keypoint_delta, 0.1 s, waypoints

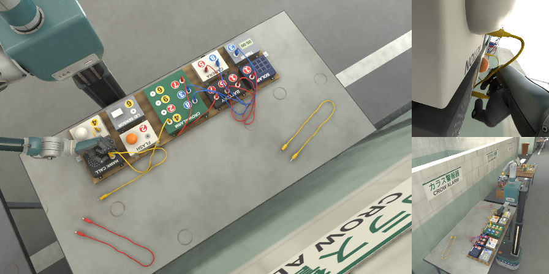R -382 1133 198, 71 47 -52, 62 -8 78, 10, tips 17 29 107, 18 65 108, 6 43 73, -10 41 64, -21 39 57. Base. Camera 1187, 0 97 24, 100 0 0

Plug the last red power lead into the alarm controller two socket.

R471455497483520500491519505t500499500i501499500m500500501r500500501l500500502 B500500500
